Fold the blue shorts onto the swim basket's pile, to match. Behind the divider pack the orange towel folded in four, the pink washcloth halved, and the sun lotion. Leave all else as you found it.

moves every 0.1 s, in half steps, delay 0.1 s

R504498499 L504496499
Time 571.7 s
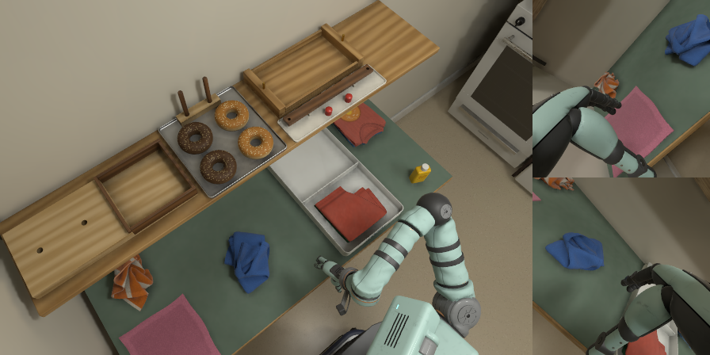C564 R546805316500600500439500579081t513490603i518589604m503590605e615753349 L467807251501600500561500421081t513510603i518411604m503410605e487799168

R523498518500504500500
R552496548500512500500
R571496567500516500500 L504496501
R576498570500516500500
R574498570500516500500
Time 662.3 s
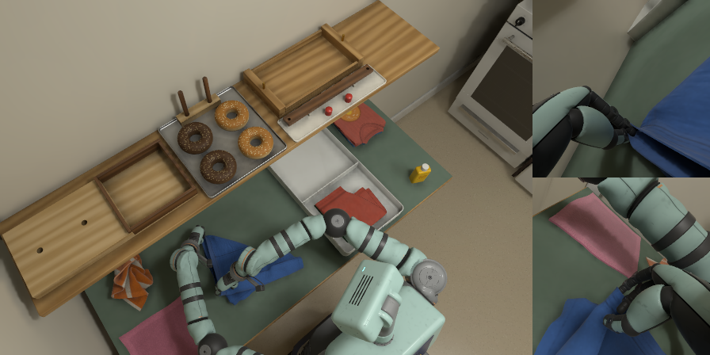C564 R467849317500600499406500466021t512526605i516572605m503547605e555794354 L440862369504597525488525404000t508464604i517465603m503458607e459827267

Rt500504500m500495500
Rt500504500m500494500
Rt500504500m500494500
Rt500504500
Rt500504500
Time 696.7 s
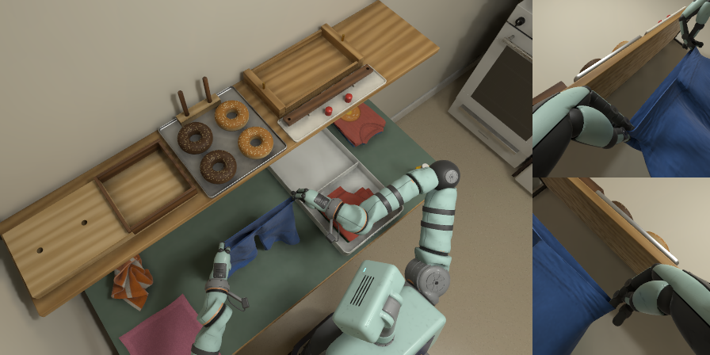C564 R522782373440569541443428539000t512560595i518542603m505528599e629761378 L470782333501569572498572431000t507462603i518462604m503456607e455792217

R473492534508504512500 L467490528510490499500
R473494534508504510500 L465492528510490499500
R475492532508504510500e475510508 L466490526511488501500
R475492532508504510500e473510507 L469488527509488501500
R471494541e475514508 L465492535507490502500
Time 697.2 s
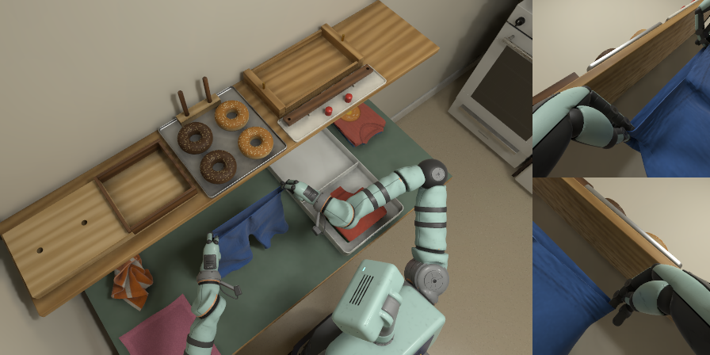C564 R512781381436560548451420535000t512560595i518541603m505528599e621764380 L461780342495563578504578437000t508462603i518463604m503456607e452800226

R468496551501502504500e473514507 L460496545503490501500
R468496555501504502500e473512507 L459496549500492500500
R470496556e475512506 L461494549501492502500
R470498554e472512505 L461494547503492501500
R470496554501504502500e468514504 L461496547502492499500
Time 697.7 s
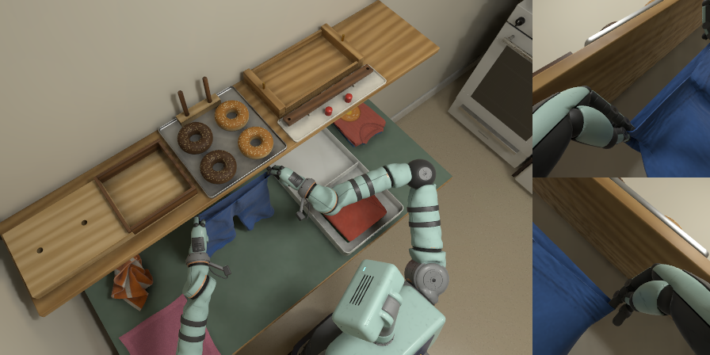C564 R503781394436559549453420536000t512560595i518541603m505528599e616766381 L451781354490562578507578438000t508462603i518463604m503456607e451804238

R468496555e465512503 L459496547500492500500
R468498555500504500500 L459496547501492502500
R470496554 L461494547501492502500
R470496554503504501500 L461496547500490500500
R470496554503504501500 L459494547501490502500
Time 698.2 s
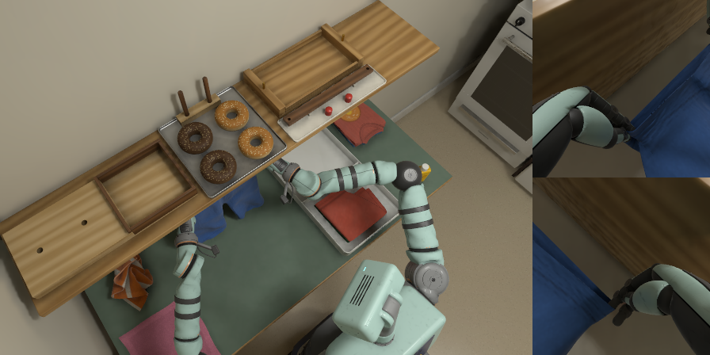C564 R491781409437559551454419537000t512560595i518541603m505528599e604769381 L439781370486562577511578439000t508462603i518463604m503456607e452805256

R470496554501504502500e456510494 L459496547501492502500
R470496556501504502500 L460494545502492499500
R471494554500504500500 L461494542502492499500
R482496540 L470496531501494502500
R492496526 L479496520
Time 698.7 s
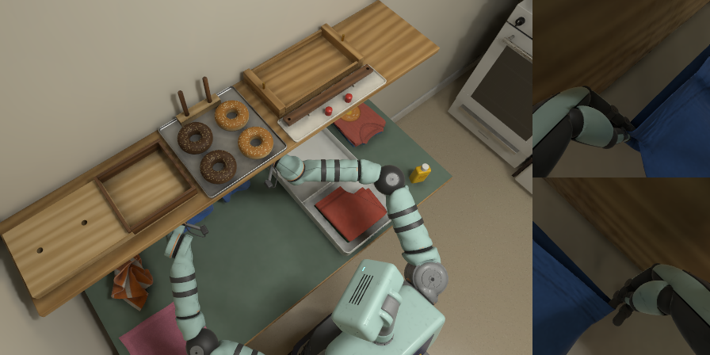C564 R481781422438560552454420538000t512560595i518541603m505528599e593772379 L429781382482562576514578439000t508462603i518463604m503456607e456802270

R497496522 L483496512
R497498522 L485496511
R495500523 L485498511
R494500521 L485498511
R501498515 L489498504
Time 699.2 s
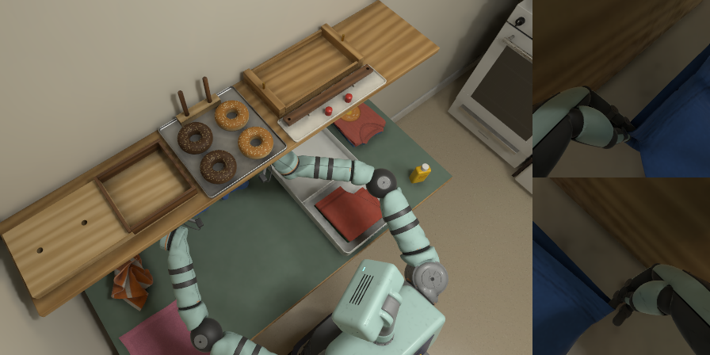C564 R477782427438559552454420538000t512560595i518541603m505528599e588774378 L425782388482562576514578440000t508462603i518463604m503456607e458801276

hold
hold
hold
hold
hold
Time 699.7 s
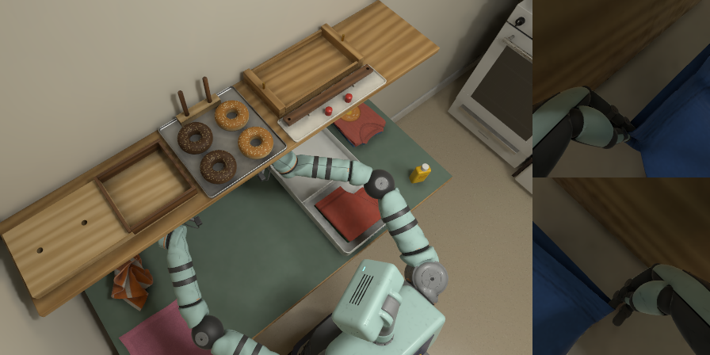C564 R477782427438559552454419538000t512560595i518541603m505528599e587775378 L425782388482562576514579440000t508462603i518463604m503456607e459801276

hold
hold
R509494503
hold
hold
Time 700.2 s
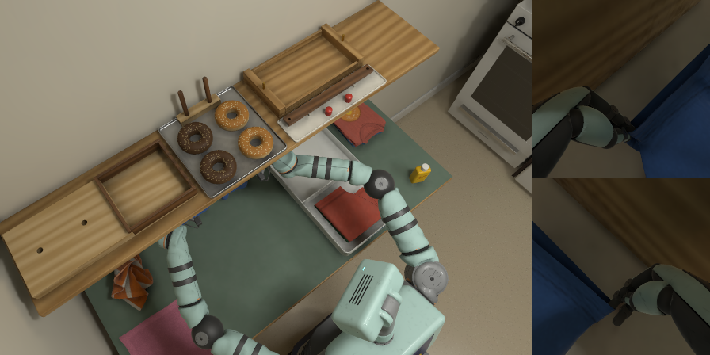C564 R477782427438559552454419538000t512560595i518541603m505528599e587775378 L425782388482562576514579440000t508462603i518463604m503456607e459801276

hold
hold
hold
hold
hold
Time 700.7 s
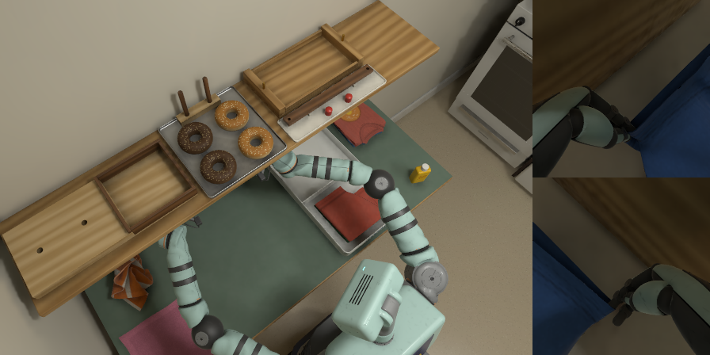C564 R477782427438559552454419538000t512560595i518541603m505528599e587775378 L425782388482562576514579440000t508462603i518463604m503456607e459801276

hold
R511496501 L499496492
R520504491499500498500 L508504480497500499500
R529512480497498497500 L518512467496502499500
R533516472494496496500e530490509 L522514459493502498500
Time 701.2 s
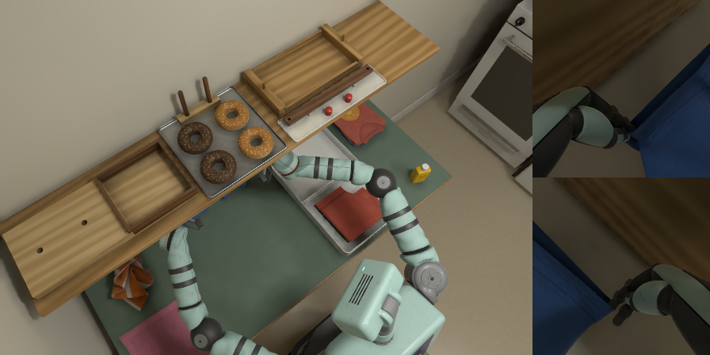C564 R478783425439560551453420538000t512560595i518541603m505528599e589774378 L426783386483563576514578439000t508462603i518463604m503456607e458801275

R534516470494496496500 L522514459493502498500
R535516472496496495500 L522516459493502498500
R535520472496496493500 L522520459491504499500
R537528467492494490500 L527528455487506498500
R541536459491492486500 L531536448483508499500
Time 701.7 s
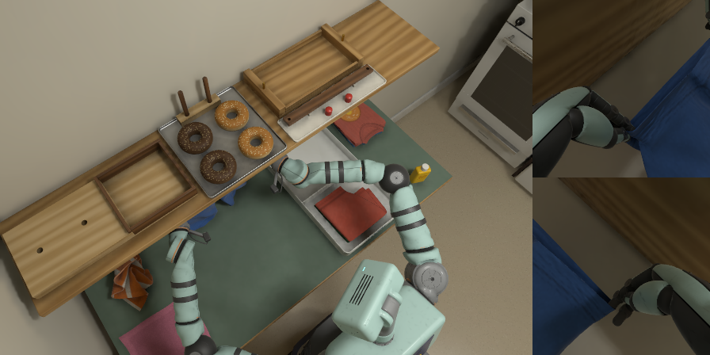C564 R486791415440567544446425539000t512560595i518541603m505528599e600772381 L435791375487570571512572431000t508462603i518463604m503456607e453805261

R544540454491490484500e537488503 L534540444481510500500
R546542453491490484500e534484499 L534542444481512500500
R544542454491490484500 L534542444481512500500e492494450
R544542454490490482500 L535542446481512500500
R543540452490490482500 L533540447481512500500
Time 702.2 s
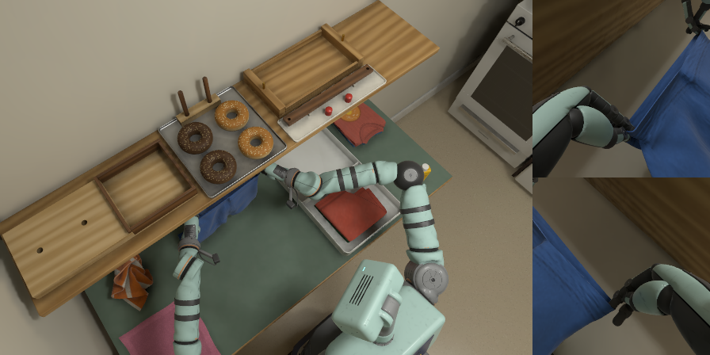C564 R497803401447578533432438539000t512560595i518541603m505528599e610768382 L445803361495580559504560420000t507462603i518462604m503456607e451805247

R543544452491490484500 L535542446481512500500
R542544455491490484500 L535542446481510500500
R542542455491490484500 L535542446481510500500
R543542452490490482500 L535542446481512500500
R543544452490490482500e513490496 L537542446480512498500
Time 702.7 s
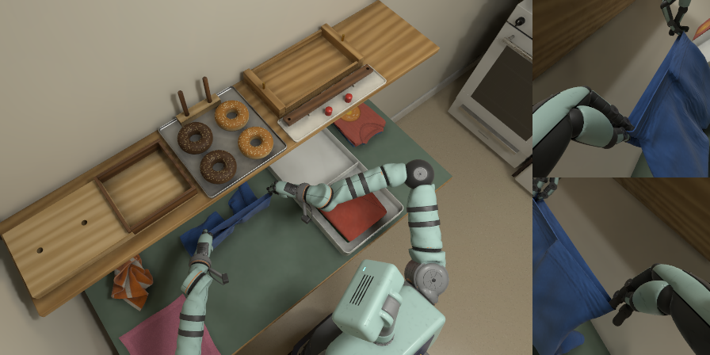C564 R508816388456587521420452536000t512560595i518541603m505528599e616767382 L456816348501589546496546411000t507462603i518462604m503456607e451803235

R541542453491490484500 L537542448479512501500
R539542453492490484500 L536540448479512501500
R538542456492488484500 L532540451482512502500
R536538461494486483500 L530538456484514503500
R532536462496486482500 L529536459484514503500
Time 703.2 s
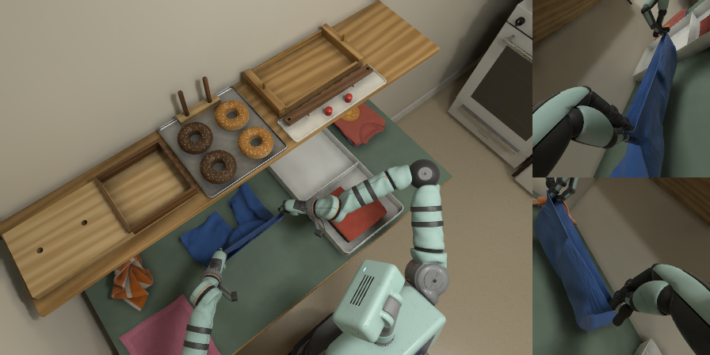C564 R516827376467594512412465531000t511560595i518541603m505528599e619767382 L465827336504595532486532406000t507462603i518462604m503456607e452801229

R532538462496488482500 L529536459483514506500
R532538462496488482500e490490495 L529536459483514506500
R532536462496486482500 L529536459485514505500
R531536460494486483500 L529536459485512505500
R532536462494486483500 L529536459483512506500
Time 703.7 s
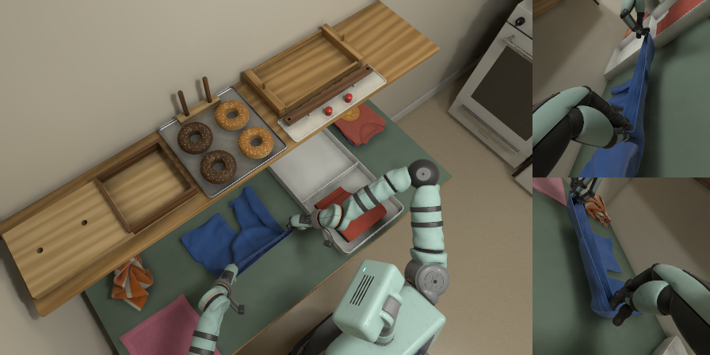C564 R525839364482598505404482519000t511560595i518542603m505528599e617765381 L474839324503599516473517405000t507462603i518462604m503456607e453800223

R532538462496486482500 L529536459482514504500
R532538462496486482500 L529536459484514503500
R531538460496486482500 L529538459485514505500
R531536460496486482500 L529536461485514505500
R527530468498488486500 L525528467489512504500
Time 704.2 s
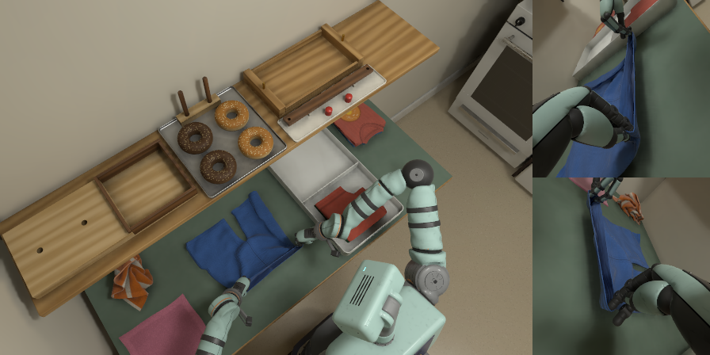C564 R533850354498600501400498506000t511560595i518541603m505528599e612765381 L482850314501600502460502408000t507462603i518462604m503456607e453801222

R523524473497490492500 L520522470492510503500
R521522474498490494500 L518520473494510502500
R522520476501490496500 L519520475496510501500
R520520477501490496500e488504502 L517520475497510503500
R520520477500490494500e486508502 L517518475497510503500
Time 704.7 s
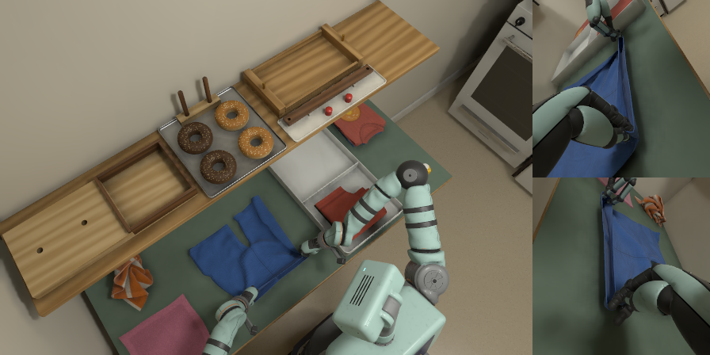C564 R538856348503600500400503498000t511560595i518541603m505528599e610767382 L487856308499600498453498412000t507462603i518462604m503456607e454802220

R520520477500490494500e489514506 L517518475496508501500
R520518477501492496500e486510502 L517516475496508501500
R515510487e489506499 L511510484
R507502496e496502499
Re501504502 Li496523485
